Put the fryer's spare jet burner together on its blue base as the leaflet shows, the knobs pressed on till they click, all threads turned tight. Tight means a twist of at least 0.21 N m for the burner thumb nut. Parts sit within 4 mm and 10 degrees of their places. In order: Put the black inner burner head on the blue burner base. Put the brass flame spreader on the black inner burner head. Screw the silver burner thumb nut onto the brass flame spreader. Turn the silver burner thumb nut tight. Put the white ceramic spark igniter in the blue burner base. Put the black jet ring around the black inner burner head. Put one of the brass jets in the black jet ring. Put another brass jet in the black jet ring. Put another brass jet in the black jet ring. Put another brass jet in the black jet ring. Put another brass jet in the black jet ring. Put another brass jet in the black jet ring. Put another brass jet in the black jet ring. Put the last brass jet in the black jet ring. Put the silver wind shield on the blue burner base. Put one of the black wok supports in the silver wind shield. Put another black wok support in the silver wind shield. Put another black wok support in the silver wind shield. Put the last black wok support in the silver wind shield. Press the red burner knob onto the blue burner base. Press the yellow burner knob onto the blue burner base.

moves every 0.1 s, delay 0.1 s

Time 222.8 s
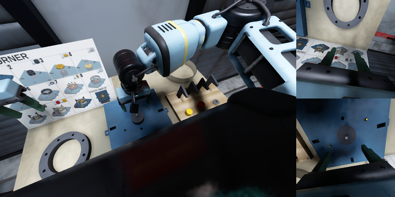C558 R487602306500600499407500462095e560531326 L398582284499600499407499463060e367533214 E478558

R496511550500500500500e504508501
R496511550
R496511549
R496510549500500500500
R496511548
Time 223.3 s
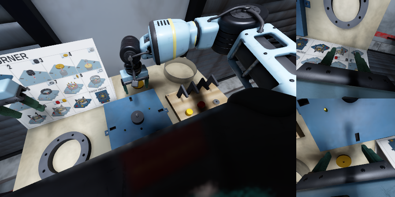C558 R485608333500600499407500462095e560536327 L398582284499600499407499463060e367533214 E478558

R496511546
R497514534
R498515521
R499510509
hold
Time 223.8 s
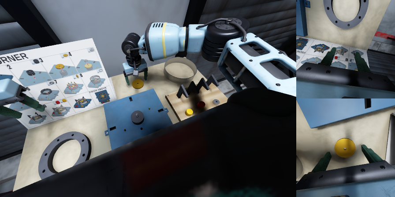C558 R484615349500600499407500462095e556541326 L398582284499600499407499463060e367533214 E478558

hold
R500500500
R500502500
R501510500500500501500
R502517499
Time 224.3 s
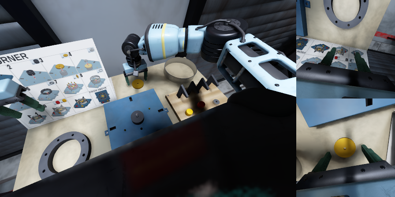C558 R484616349500600499407499462095e556542327 L398582284499600499407499463060e367533215 E478558

R502513499
hold
R500500500
hold
R500500500500500500466
hold
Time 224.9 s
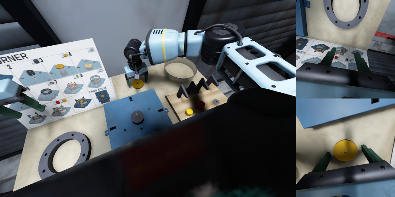C558 R484620349499600499407499462093e556544326 L398582284499600499407499463060e367533214 E478558

hold
hold
hold
hold
R500496499500500500491
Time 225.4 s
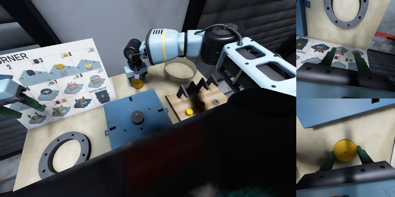C558 R484620349499600499407499462066e556544326 L398582284499600499407499463060e367533214 E478558

R500483496
R500470489e506481501
R501468474e510478501
R503473460e514480500
R504479452e510485500
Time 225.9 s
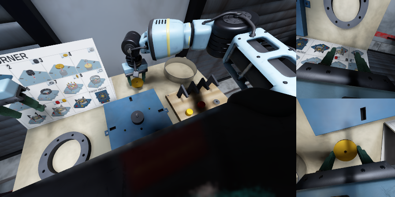C558 R485607338499600500407499462066e560536327 L398582284499600499407499463060e367533214 E478558

R503481450e508485499
R504484450
R503481451
R504484449
R503483450
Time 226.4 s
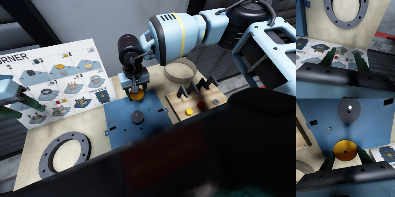C558 R487598311499600499407499462066e562529326 L398583284499600499407499463060e367533214 E478558

R502483450e489485498
R502487453
R502500466
R501511480
R500510492
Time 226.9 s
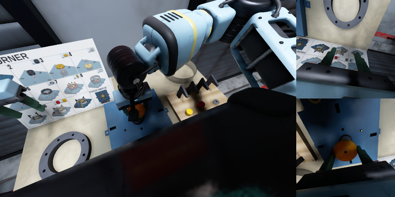C558 R488596291499600499407499462066e557526325 L398582284499600499407499463060e367533215 E478558

hold
hold
hold
R500500501
hold
R500502501
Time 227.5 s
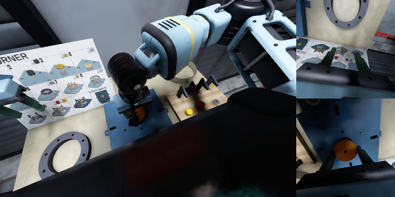C558 R488597290499600499407499462066e557527325 L398582284499600499407499463060e367533214 E478558

R500504500501500500500
R500505500
R500505500
R500505500
R500505500
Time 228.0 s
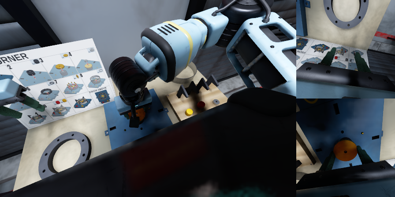C558 R488600290499600500407499462066e556528326 L398582284499600499407499463060e367533214 E478558

R500505500
R500505500
R500505500
R500504500
R500505500
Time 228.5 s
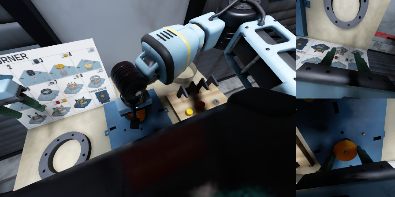C558 R488602290499600500407499462066e556530326 L398582284499600499407499463060e367533215 E478558

R500499500
hold
hold
hold
hold
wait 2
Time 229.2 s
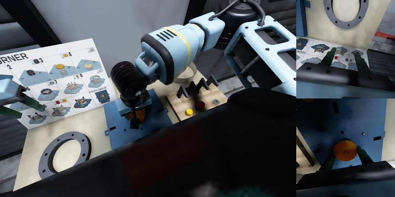C558 R488602290499600500407499462066e556530326 L398582284499600499407499463060e367533214 E478558

hold
R500497500
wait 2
R500501500
R500503500
R500505500
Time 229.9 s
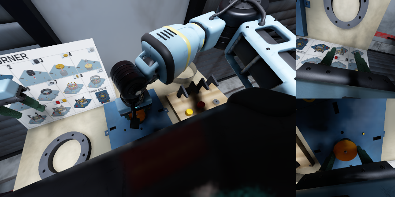C558 R488602290499600500407499462066e556530326 L398582284499600499407499463060e367533214 E478558

R500506500
R500508500
R500499500
hold
hold
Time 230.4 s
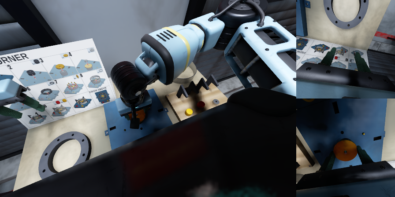C558 R488602290499600500407499462066e556530326 L398583284499600499407499463060e367533214 E478558

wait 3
R500500500
R500501500
R500502500
hold
R500503500
hold
R500502500
hold
R501502499
R500502499
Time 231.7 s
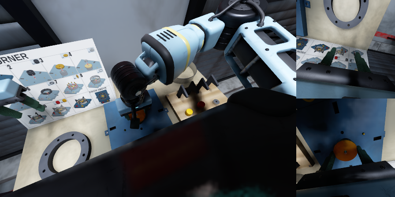C558 R488602290499600500407499462066e556530326 L398582284499600499407499463060e367533215 E478558

R499502499
R499503500
R499502501
R500500500
R500500500
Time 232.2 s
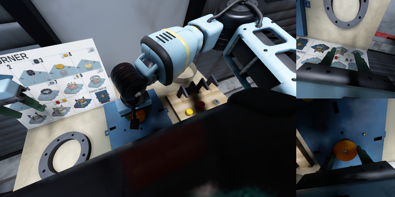C558 R488603290499600500407499462066e555531326 L398582284499600499407499463060e367533215 E478558

R500502500
R500503500
R500504500
R500504500
R500505500500500499500
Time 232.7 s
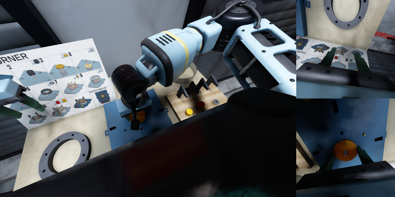C558 R488604290499600500407499462066e555532326 L398582284499600499407499463060e367533215 E478558

R500506500
hold
R501505500
R501504500500500500500
hold
hold
R500499500
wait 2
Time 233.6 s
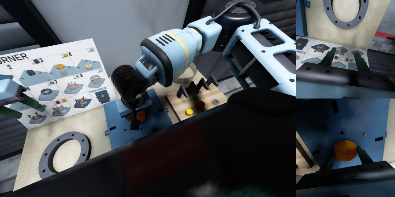C558 R488604290499600500407499462066e555532326 L398582284499600499407499463060e367533214 E478558

hold
hold
R500500500500500500518
hold
hold
hold
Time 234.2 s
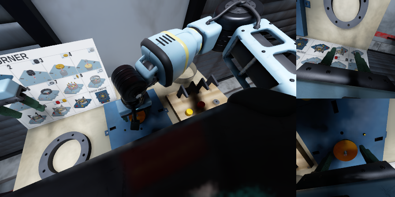C558 R488604290499600500407499462084e555532326 L398582284499600499407499463060e367533215 E478558

R500499500
R500489500
R500479500
R500483500
hold
R500500500
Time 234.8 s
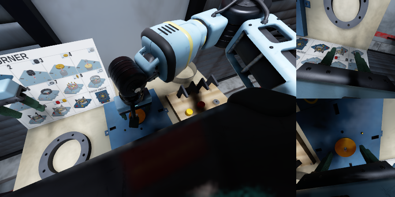C558 R488598290499600500407499462084e556529326 L398582284499600499407499463060e367533215 E478558

hold
hold
B493499500
B479497500
B463495500
B451494500
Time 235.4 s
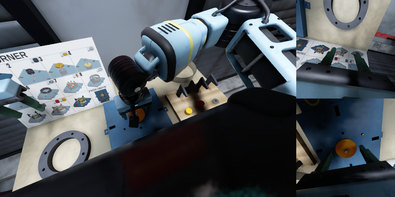C559 R489598290500600499407499462084e558528322 L398583284500600499407499463060e369533211 E478558

B445493501
B445493501
B451494500
B461495500
B475497500
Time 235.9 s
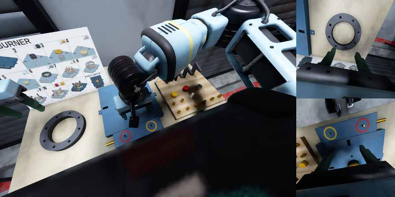C558 R488598290499600500407499462084e556529325 L398582284499600500407499463060e367533213 E478558

hold
hold
R500501504500500500460 B500500500
R510495508500500500500
R523489512
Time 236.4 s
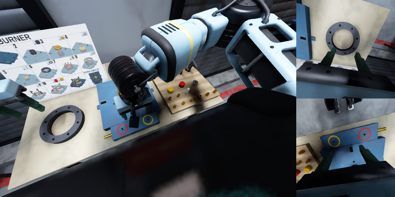C558 R489598290499600500407499462068e559528325 L398583284500600499407499463060e367533214 E478558

R533492521
R539499529
R542501531e555500494
R543500529499500499500
R543499529
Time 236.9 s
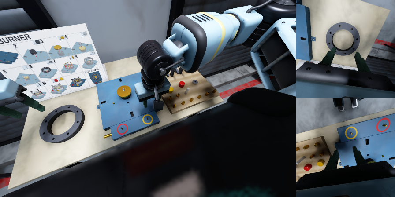C558 R508595304499600500407499462044e586528323 L398582284500600499407499463060e367533214 E478558

R543500530
R542501530
R542500530500500500500e542504479
R543500530e539503477
R543500530e534504477
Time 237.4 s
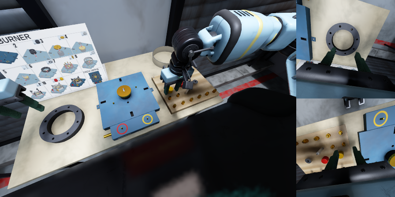C558 R531595321499600499407499462044e610532313 L398582284499600500407499463060e367533214 E478558

R542501530
R542501530
R542502529
R542504529500500499500
R539512528
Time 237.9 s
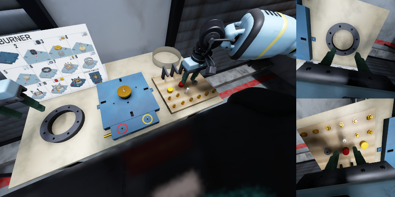C558 R554597337499600499407499462044e624536302 L398583284499600499407499463060e367533215 E478558

R535520526499500500500
R523525517
R512525508
R503516503
hold
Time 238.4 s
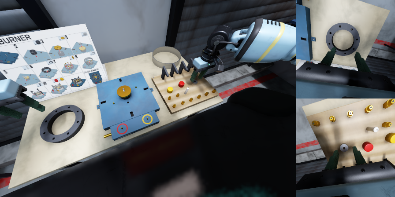C558 R568608347500600498408499462044e627539299 L398583284499600499407499463060e367533214 E478558

hold
hold
R502510499501500500500e500500500
R503519498e501501499
R502515499501501500500
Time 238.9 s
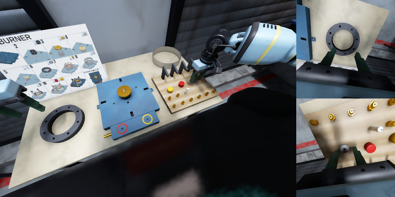C558 R568611347500600499408499462044e627539299 L398583284499600499407499463060e367533215 E478558

hold
hold
hold
R500500500500500500460
R500500500500500500460
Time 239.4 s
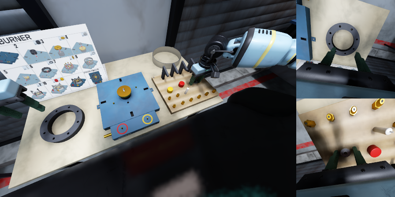C558 R568613347500600499407500463041e627540299 L398583284499600499407499463060e367533215 E478558

R500500500500500500460
R500500500500500500471
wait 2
R500491500
R499476499500499500500
R493463498500496500500
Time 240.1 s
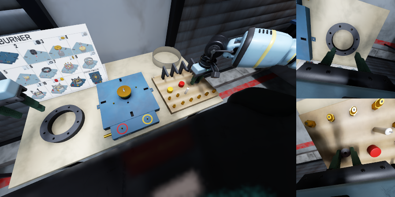C558 R568611346500600500407500463028e627539298 L398583284499600499407499463060e367533214 E478558

R483457495500492500500
R470464493500489500500
R458478491500487499500e479488522
R451490489500487499500e472488526
R448496489500487500500e469491526
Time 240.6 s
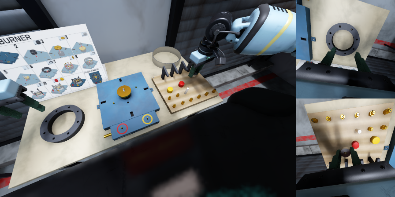C558 R553594343501600500416500446028e619533307 L398583284499600499407499463060e367533215 E478558

R448498488499487501500e465492526
R448499488500488501500e462493525
R448499489500488500500e460494523
R448499488500488500500e458494521
R448498488500487500500
